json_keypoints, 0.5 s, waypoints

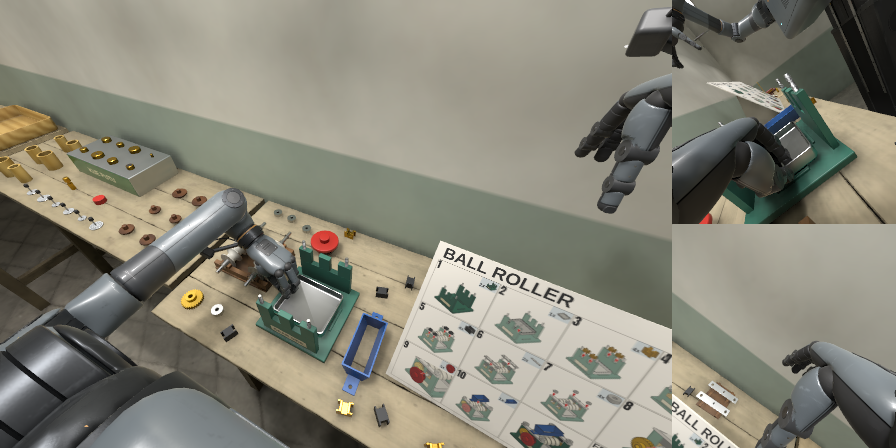R 521 -122 1227, 1 0 -100, 100 0 1, 96, tips 17 -13 122, 29 106 123, 6 107 125, -18 107 121. L 391 310 839, -8 -31 -95, 6 95 -32, 0, tips 17 -41 123, 24 -55 125, 6 -54 124, -14 -43 57. Base. Head 27 44. Camera 123 37 1418, 64 32 -70, 45 -89 0
{"right": {"points": [520.6, -122.5, 1347.2, 463.3, -122.4, 1226.8, 579.3, -122.4, 1227.5], "thumb": [16.8, -12.7, 121.9], "index": [29.1, 106.0, 123.5], "middle": [5.6, 107.0, 124.6], "ring": [-18.0, 106.8, 121.1]}, "left": {"points": [400.8, 347.3, 952.4, 392.0, 319.3, 835.6, 390.7, 300.4, 842.0], "thumb": [16.9, -41.4, 122.5], "index": [24.2, -55.1, 124.8], "middle": [5.6, -54.1, 124.1], "ring": [-13.6, -42.9, 56.8]}, "base": [0.0, 0.0, 0.000], "head": [0.468, 0.777]}

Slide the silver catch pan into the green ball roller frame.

{"right": {"points": [520.5, -122.5, 1347.3, 463.2, -122.4, 1226.9, 579.2, -122.4, 1227.6]}, "left": {"points": [400.5, 347.7, 948.9, 391.7, 319.1, 832.2, 390.5, 300.2, 838.7], "thumb": [18.9, -55.5, 117.5], "index": [23.2, -45.1, 120.8], "middle": [5.6, -46.1, 120.1], "ring": [-13.5, -43.0, 56.8]}}
